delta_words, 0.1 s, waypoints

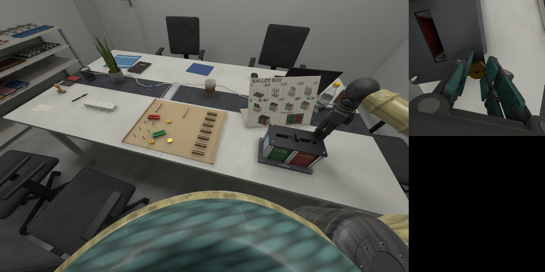R 562 538 459, 0 100 0, 68 0 73, 24. Base. Head -15 51. Camera 711, 0 78 63, 100 0 0

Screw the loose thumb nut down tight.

R right 0 ccw 3 open 16 B500500500 E500500
